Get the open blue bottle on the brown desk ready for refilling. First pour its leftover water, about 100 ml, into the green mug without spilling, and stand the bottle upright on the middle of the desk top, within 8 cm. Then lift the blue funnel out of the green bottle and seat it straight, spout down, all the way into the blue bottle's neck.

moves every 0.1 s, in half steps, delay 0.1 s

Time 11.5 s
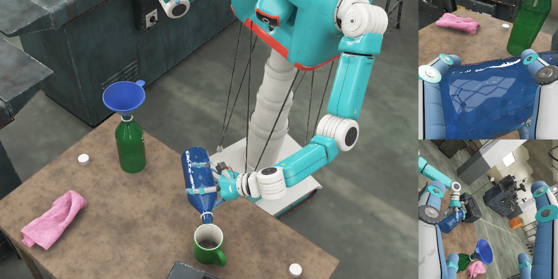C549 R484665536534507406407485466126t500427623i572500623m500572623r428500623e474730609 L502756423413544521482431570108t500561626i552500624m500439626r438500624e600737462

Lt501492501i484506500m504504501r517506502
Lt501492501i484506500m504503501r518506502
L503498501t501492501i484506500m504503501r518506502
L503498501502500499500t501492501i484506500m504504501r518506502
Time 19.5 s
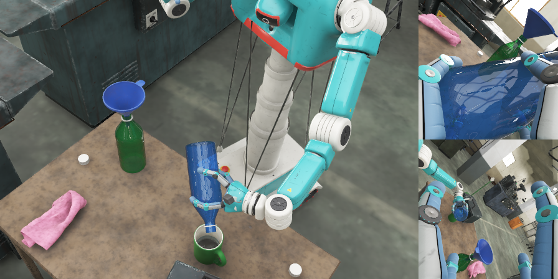C549 R484665536534507406407485466126t500427623i572500623m500572623r428500623e474730609 L504746416411517542490402518098t500559623i550500623m500447624r439500623e591727454

L498506523467498500500
L499502520462498501500
L499500517462498501500
L497498514462500501500
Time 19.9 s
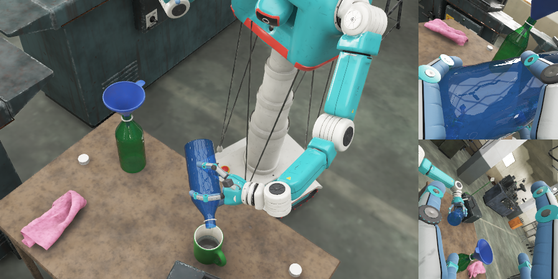C549 R484665536534507406407485466126t500427623i572500623m500572623r428500623e473730609 L504748421410527535489410542098t500559623i550500623m500447624r439500623e596733459

L493498512462500501500
L490500507462500501500
L488502503462500501500
L483500499462500501500
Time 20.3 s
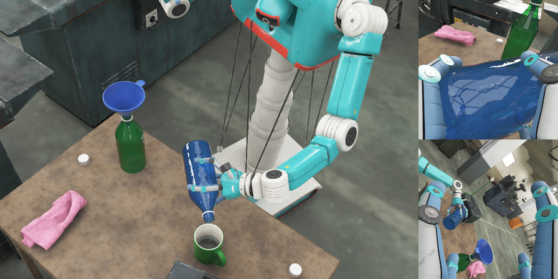C549 R484665536534507406407485466126t500427623i572500623m500572623r428500623e473730609 L502749422410536525489425566098t500559623i550500623m500447624r439500623e599736461

L480500499462502501500
L476500496462502501500e489502505
L475498495462502501500e486500504
L472498494464502500500e484498501
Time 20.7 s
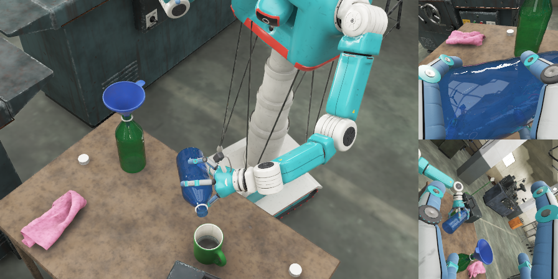C549 R484665536534507406407485466126t500427623i572500623m500572623r428500623e473730609 L497750421410541515490447584098t500559623i550500623m500447624r439500623e598736461

L471498493462502501500
L468500492462502501500
L467498490462504501500
L467498490463504498500
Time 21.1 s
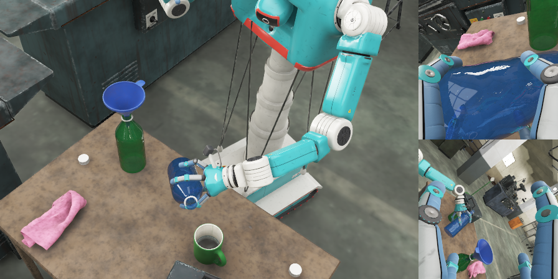C549 R484665536534507406407485466126t500427623i572500623m500572623r428500623e473730609 L490750419410544504491472596098t500559623i550500623m500447624r439500623e595736461

L469498489463504498500
L472500490463504498500
L473500491463504498500
L476500489463504498500
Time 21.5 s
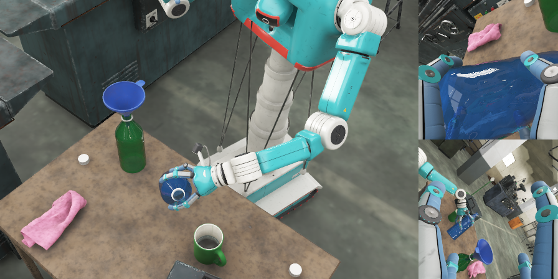C549 R484665536534507406407485466126t500427623i572500623m500572623r428500623e473730609 L483751416411545495494500600098t500559623i550500623m500447624r439500623e590733460

L479500490461504499500
L482502490463506498500e486498504
L484502494463506498500e487498506
L487502494465504497500e492498503
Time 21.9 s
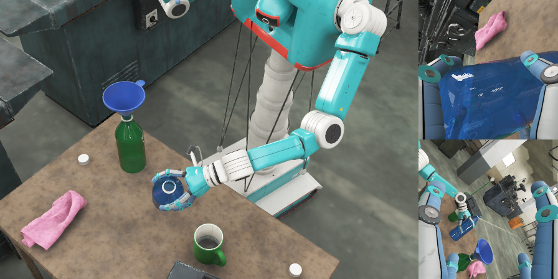C549 R484665536534507406407485466126t500427623i572500623m500572623r428500623e473730609 L479752414412544485498528596098t500559623i550500623m500447624r439500623e587732460

L490504495466504496500e494500502
L492504495469504496500e494500502
L492504495472504497500
L492506495475504498500
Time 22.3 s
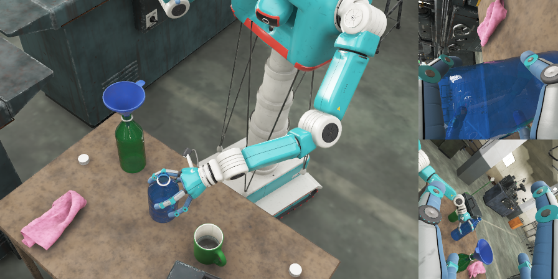C549 R484665536534507406407485466126t500427623i572500623m500572623r428500623e473730609 L476753412412542477502551586098t500559623i550500623m500448624r439500623e586732461

L495512496479502497500
L497518495484502498500
L498524497490502499500e500490488
L499522498e502488484
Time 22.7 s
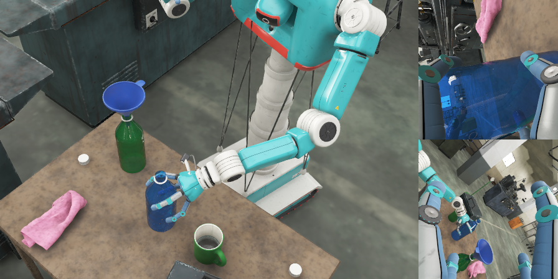C549 R484665536534507406407485466126t500427623i572500623m500572623r428500623e473730609 L475757411412540473504562578098t500559623i550500623m500448624r439500623e584731461

L502516499e501490490
L500508500e501494497
hold
hold
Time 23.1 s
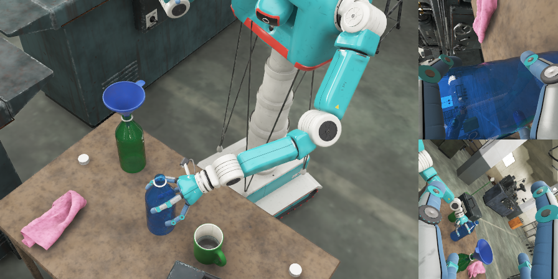C549 R484665537534507406407485466126t500427623i572500623m500572623r428500623e473730609 L474760411412540473504563577098t500559623i550500623m500447624r439500622e584729459

hold
Lt500492501i489500500m500508500r515500501
Lt500499500i500500501m500500501r500500501
Lt500501500i501500500m500499500r499500500
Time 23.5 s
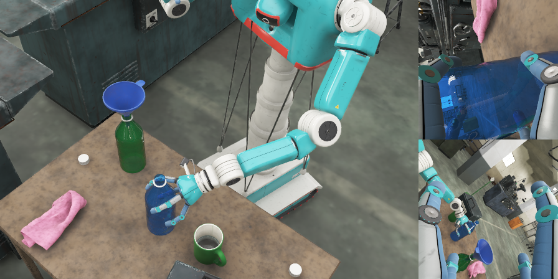C549 R484665537534507406407485466126t500427623i572500623m500572623r428500623e473730609 L474760411412540473504563578099t500559623i550500623m500447624r438500622e584729458

Lt500502500i502500500m500498500r498500500
Lt500503500i502500500m500498500r498500500
Lt500506500i511500500m500493500r494500500
Lt500511500i523500499m500483499r485500498
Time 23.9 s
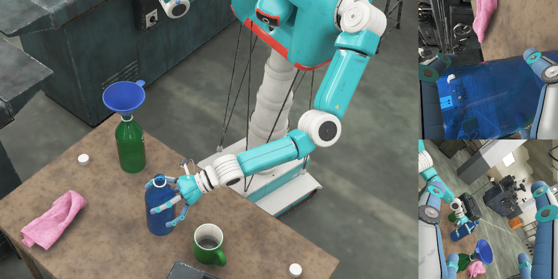C549 R484665536534507406407485466126t500427623i572500623m500572623r428500623e473730609 L474761411412540473504563578108t500563623i555500623m500442624r434500622e584729458

L503498501t500518494i532500491m500472492r480500492
Lt500517492i526500488m500474488r481500489
Lt500513492i512500492m500486491r490500493
Li503500497m500495496r497500498
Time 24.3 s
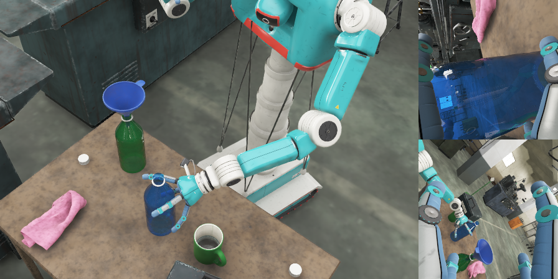C549 R484665536534507406407485466126t500427623i572500623m500572623r428500623e473730609 L474761411412540473504563578126t500583617i586500615m500415616r414500615e584729458

hold
hold
hold
L504490502m500501500
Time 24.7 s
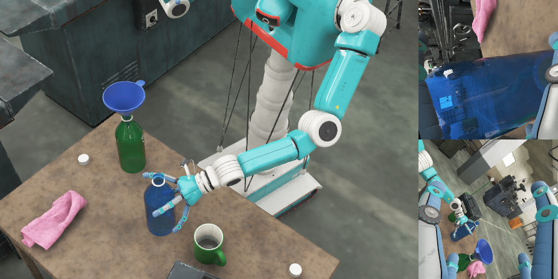C549 R484665536534507406407485466126t500427623i572500623m500572623r428500623e473730609 L474761411412540473504563578126t500588614i587500614m500412614r413500614e584729458

L508476505
L515460505
L519442507
L523426509501502497500
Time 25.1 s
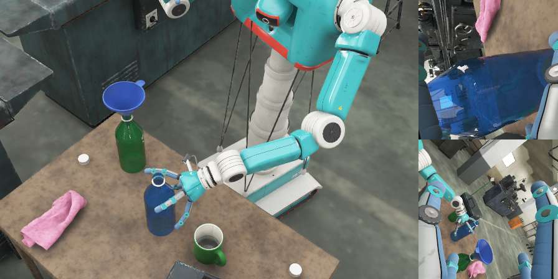C549 R484665536534507406407485466126t500427623i572500623m500572623r428500623e473730609 L476755412412540473504563578126t500587614i587500614m500413614r413500614e587730458

L521410510503508493500
L514400515501516487500e513464461
L505398523499522479500e495446456
L494402530497524473500e476434456
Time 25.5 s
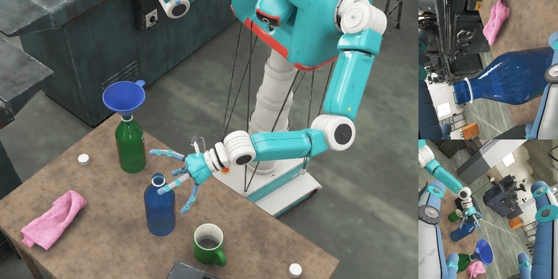C549 R484665536534507406407485466126t500427623i572500623m500572623r428500623e473730609 L480736415414546480515562577126t500587614i587500614m500413614r413500614e592726453

L485410536495524470500
L479420545494522468500
L472428552492520469500
L463436565491518468500
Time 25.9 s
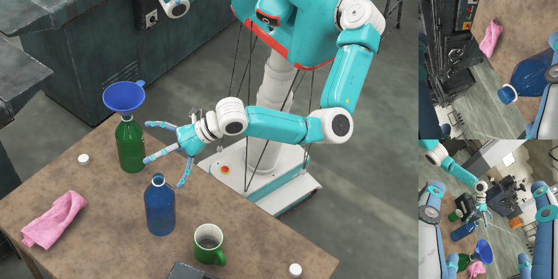C549 R484665536534507406407485466126t500427623i572500623m500572623r428500623e473730609 L476719424424564492541558570126t500587614i587500614m500413614r413500614e584711445

L457444576493516467500
L449452583494512468500e407436530
L447462587495510470500e404440543
L445470591495508474500e410442552
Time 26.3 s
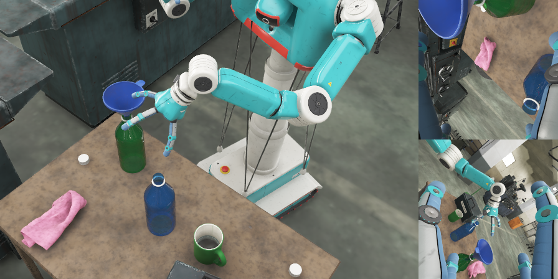C549 R484665536534507406407485466126t500427623i572500623m500572623r428500623e473730609 L467709440440580496562549561126t500587614i587500614m500413614r413500614e567696447

L446474590497506478500e417444559
L452478584500508481500e428448561
L459480572501508487500e442456557
L466484558503508491500e455462551
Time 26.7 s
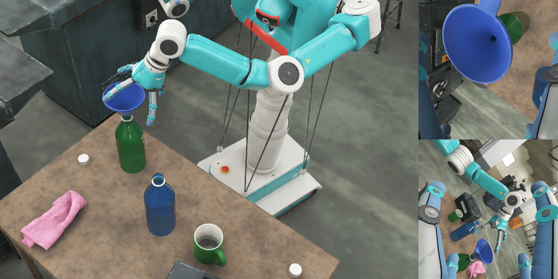C549 R484665536534507406407485466126t500427623i572500623m500572623r428500623e473730609 L455704459454589498572539557126t500587614i587500614m500413614r413500614e549684459

L475484542503508493500e464468543
L484488527502506496500
L494492513
L499496503500502500500
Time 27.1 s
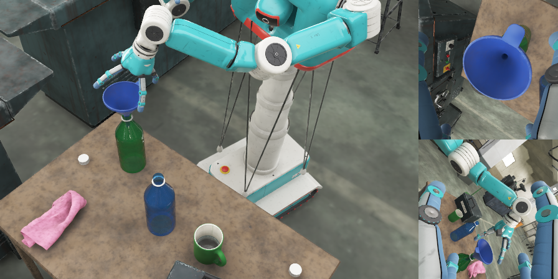C549 R484665536534507406407485466126t500427623i572500623m500572623r428500623e473730609 L450702467458591502577534554126t500587614i587500614m500413614r413500614e541677468

L502496499
hold
L501504502t500495504i494500504m500504503r505500504
L498518501
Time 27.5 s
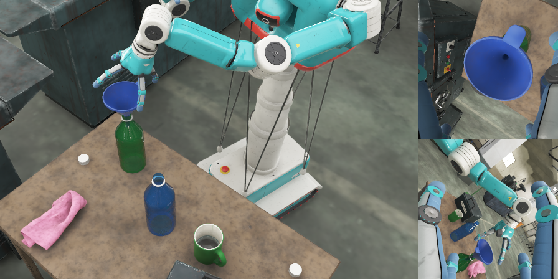C549 R484665536534507406407485466126t500427623i572500623m500572623r428500623e473730609 L450702467458591502577535553126t500587614i587500614m500413614r413500614e541677469

L494534502t500495504m500504503r505500504
L489546502t500498501m500501501r504500502
L489550502t500494503i492500504m500507504r510500504
L491546501t500499500i499500500m500502501r501500500
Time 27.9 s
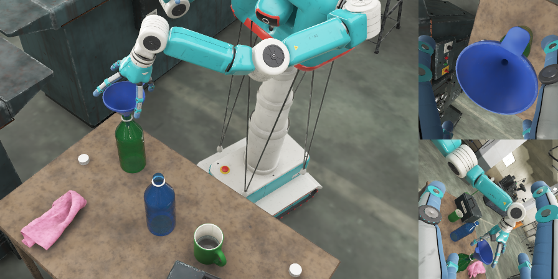C549 R484665536534507406407485466126t500427623i572500623m500572623r428500623e473730609 L448711467458591502577534553126t500582618i581500618m500417617r419500619e540680470

L493536500
L495526503
L497516502m500499500
Li501500500
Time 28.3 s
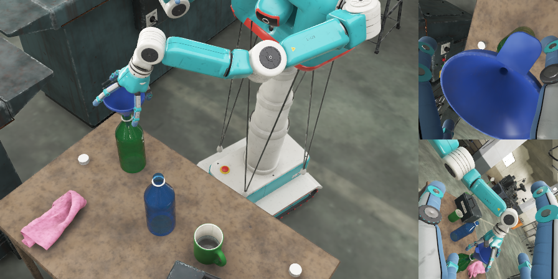C549 R484665536534507406407485466126t500427623i572500623m500572623r428500623e473730609 L446719467458591502577534553126t500581618i580500618m500419618r420500619e540683472

hold
hold
hold
hold
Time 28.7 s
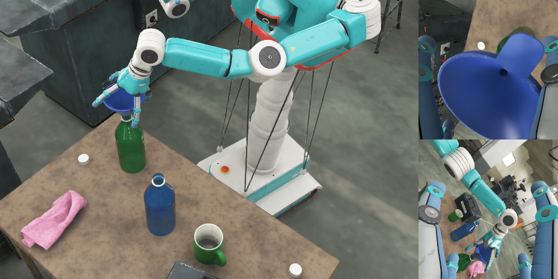C549 R484665536534507406407485466126t500427623i572500623m500572623r428500623e473730609 L446719467458591502577534553126t500581618i581500618m500419618r420500618e539683472

hold
hold
L501496502
hold
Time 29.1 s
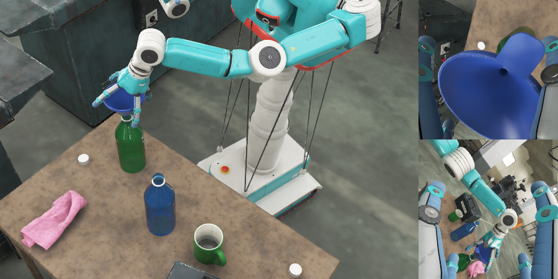C549 R484665536534507406407485466126t500427623i572500623m500572623r428500623e473730609 L446719467458591502577534553126t500581618i581500618m500419618r420500618e540683472

hold
Lt500492505i492500505m500509505r507500504
Lt500488505i488500505m500513505r511500505
Lt500489504i488500504m500513504
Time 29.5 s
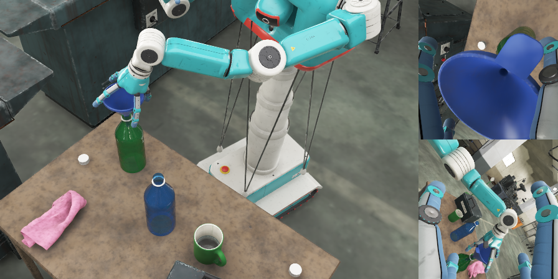C549 R484665536534507406407485466126t500427623i572500623m500572623r428500623e473730609 L446719467458591502577534553126t500577621i578500620m500423621r423500620e539683472

Lt500492501i489500501m500510501r509500502
Li487500500m500513500r513500500
Li488500500m500512500r512500500
Lt500496500i488500500m500512500r511500500
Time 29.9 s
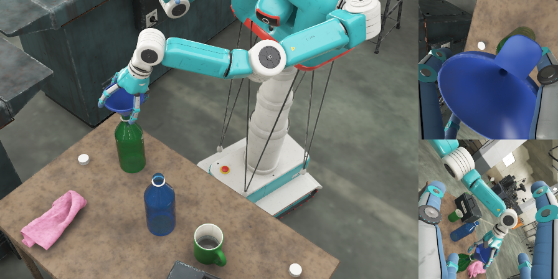C549 R484665536534507406407485466126t500427623i572500623m500572623r428500623e473730609 L446719467458591502577534553114t500566623i561500623m500439623r438500623e539683472

Lt500496501i501500500m500498500r512500500
Lt500503500r512500500
Lt500505500r512500500
Lt500497500i495500501m500504501r501500500
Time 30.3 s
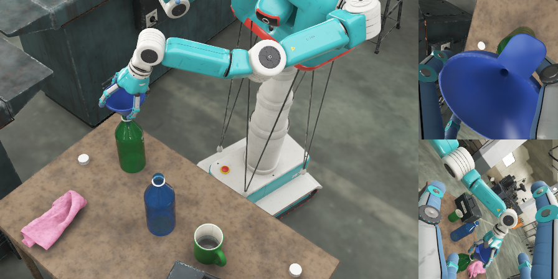C549 R484665536534507406407485466126t500427623i572500623m500572623r428500623e473730609 L446719467458591502577534553113t500566623i560500623m500439623r451500623e539683472

Lt500490501i488500501m500511501r504500500
Lt500490501i487500501m500512501r505500500
Lr507500500
L503488501t500498500i489500501m500510501r507500500
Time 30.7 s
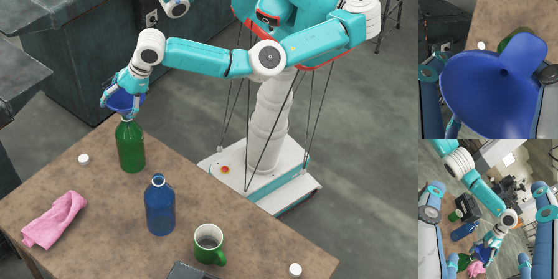C549 R484665536534507406407485466126t500427623i572500623m500572623r428500623e473730609 L446719467458591502577534553102t500559624i558500623m500443624r454500623e539683472

L503474501i490500501
L501456502i490499501r505499500
L501442502i490499501m500508500r504499500
L503432501i490499501r504499500
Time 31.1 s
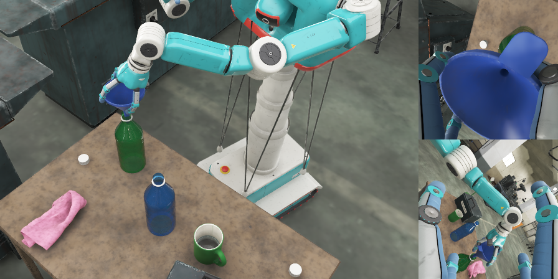C549 R484665536534507406407485466126t500427623i572500623m500572623r428500623e473730609 L446711467458591502577535553101t500558624i557500623m500443624r455500623e539678472

L503428501i490499500r505499500
L507432488500498500500i491498501m500509501r505498500
L516442470500494500500i491498501r504498500
L527458446500488500500i491498501r504498500e519490474
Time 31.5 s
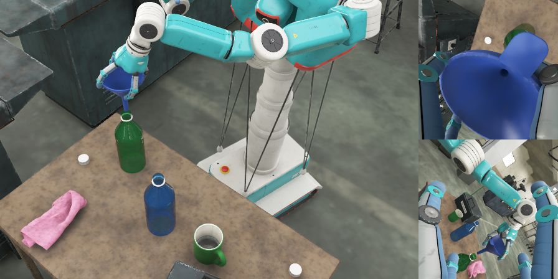C549 R484665537534507406407485466126t500427623i572500623m500572623r428500623e473730609 L447699465458591502577534554101t500558624i557500623m500443623r455500623e538671473

L539472424500482500500i491498501r504498500e526504459
L546486410500476500500i491497501r504497501
L550496405500472500500i491497501r504497501
L549500403500470500500i491497501r505497500
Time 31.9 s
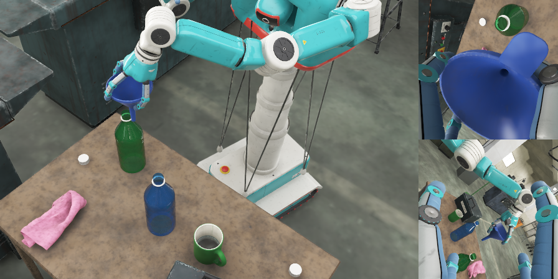C549 R484665536534507406407485466126t500427623i572500623m500572623r428500623e474730609 L455694448458591496568534565101t500558624i557500623m500443623r455500623e543670465

L549504403500472500500t500500501i491497501r505497500
L547506407498476501500i491497501r504497500
L546510413500480500500i491497501r503497500
L540510422500484500500t500499500i491497501r504497500
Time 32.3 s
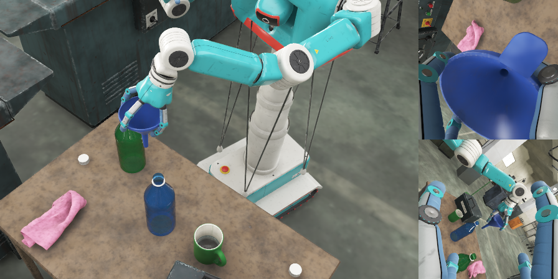C549 R484665536534507406407485466126t500427623i572500623m500572623r428500623e474730609 L466696427459591487554535577103t500559624i557500623m500443624r455500623e551672455

L534512435500488500500i491497501r504497500e515510486
L526514452i491497501r504497500e512512490
L520516468499496498500i491497501r504497500
L511510481i491497501r504497500
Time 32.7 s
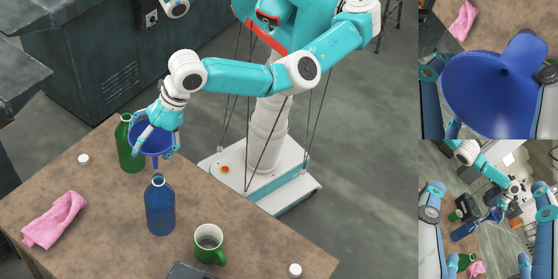C549 R484665536534507406407485466126t500427623i572500623m500572623r428500623e473730609 L472700414461591485548534581102t500559624i557500623m500443624r455500623e555673451

L506504494t499500500i491496501r504497500
Li491496501r504497500
Li491496501r504497500
Li491496501r504497500
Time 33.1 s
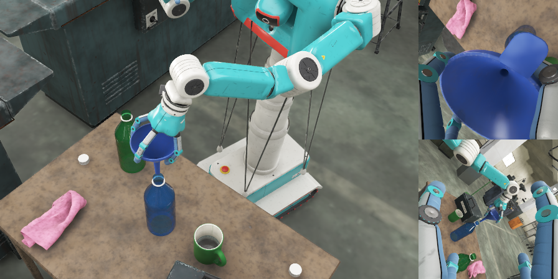C549 R484665536534507406407485466126t500427623i572500623m500572623r428500623e473730609 L473701412461591484547534581103t500559624i557500623m500443624r455500623e556674450

L503500501501500502500i491496501r504497500
L504506499i491496501r504497500
L506514498501500502500i491496501r504497500
L504518499i491496501r504497500
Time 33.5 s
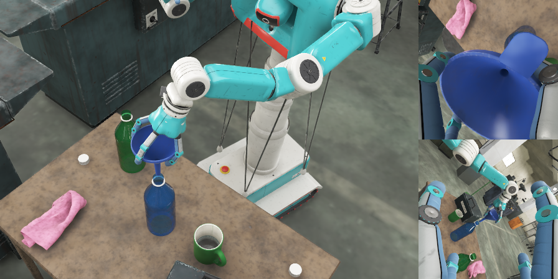C549 R484665536534507406407485466126t500427623i572500623m500572623r428500623e474730609 L473702412461591485547534581103t500559624i557500623m500443624r455500623e557675450

L503526501i491496501r504497500
L500534500i491496501r504497500
L501538502i491496501r504497500
L501538502i491496501r504497500
